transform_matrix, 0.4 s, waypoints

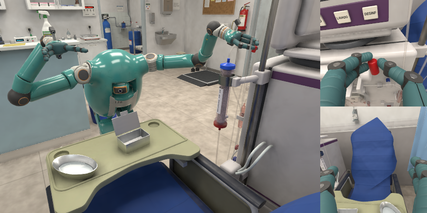R 430 -348 455, 99 11 -7, 11 -99 -2, 126, tips 0 -75 146, 12 74 147, -12 74 147. L 739 395 450, 95 14 -29, 9 -98 -18, 10, tips 0 15 145, 12 -10 145, -12 -15 147. Camera 1307 -485 594, -76 50 -42, 55 84 -1
right matrix: 0.071 0.110 0.991 0.430 -0.010 -0.994 0.111 -0.348 0.997 -0.018 -0.070 0.455; gripper: 0.126; thumb: 0.000 -0.075 0.146; index: 0.012 0.074 0.147; middle: -0.012 0.074 0.147
left matrix: 0.310 0.086 0.947 0.739 -0.146 -0.980 0.137 0.395 0.939 -0.181 -0.291 0.450; gripper: 0.010; thumb: 0.000 0.015 0.145; index: 0.012 -0.010 0.145; middle: -0.012 -0.015 0.147

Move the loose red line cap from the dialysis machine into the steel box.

right matrix: 0.072 0.110 0.991 0.431 -0.010 -0.994 0.111 -0.348 0.997 -0.018 -0.070 0.455
left matrix: 0.360 0.076 0.930 0.723 -0.136 -0.982 0.133 0.393 0.923 -0.174 -0.343 0.452; gripper: 0.008; thumb: 0.000 0.013 0.144; index: 0.012 -0.012 0.146; middle: -0.012 -0.013 0.146
